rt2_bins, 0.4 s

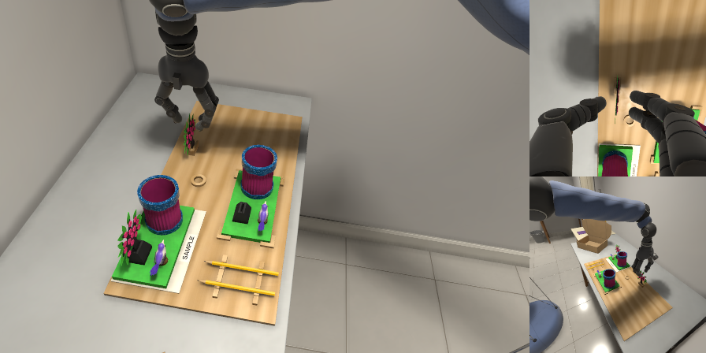R 1046 -170 891, 2 -6 -100, -94 -33 0, 38, tips 0 -31 177, 15 29 178, -15 30 178. Base. Camera 569 408 1469, 28 -63 -72, -88 -47 7

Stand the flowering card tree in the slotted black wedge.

0 128 127 100 127 127 128 216 128 133 128 128 123 128 128 124 128 128 128 128
